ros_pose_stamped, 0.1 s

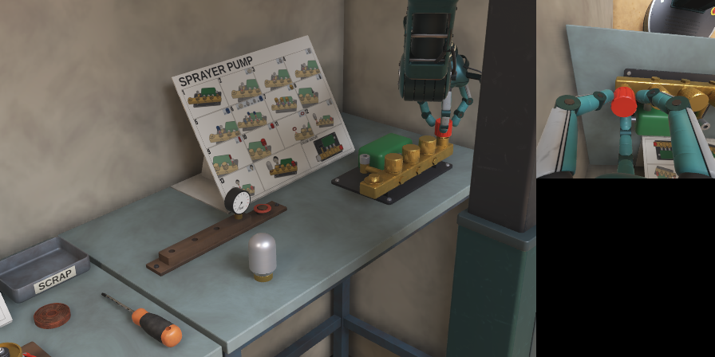R 316 -399 103, -1 1 -100, 37 93 1, 37, tips 0 -29 151, 23 13 152, -23 13 152. Base. Camera -556 896 707, 68 -59 -44, -67 -74 -3
pose: {position: {x: 0.3160, y: -0.3985, z: 0.1029}, orientation: {x: -0.191, y: -0.982, z: -0.006, w: 0.005}}
gripper: {position: 0.0373}
thumb: {thumb_x: 0.0000, thumb_y: -0.0288, thumb_z: 0.1514}
index: {index_x: 0.0225, index_y: 0.0130, index_z: 0.1516}
middle: {middle_x: -0.0225, middle_y: 0.0130, middle_z: 0.1516}
base: {forward: 0.0000, left: 0.0000, turn_left: 0.000}

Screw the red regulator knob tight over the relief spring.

pose: {position: {x: 0.3161, y: -0.3998, z: 0.1027}, orientation: {x: 0.061, y: -0.998, z: -0.001, w: 0.002}}
gripper: {position: 0.0359}
thumb: {thumb_x: 0.0000, thumb_y: -0.0287, thumb_z: 0.1523}
index: {index_x: 0.0205, index_y: 0.0120, index_z: 0.1516}
middle: {middle_x: -0.0205, middle_y: 0.0120, middle_z: 0.1516}
base: {forward: -0.0001, left: 0.0000, turn_left: 0.000}
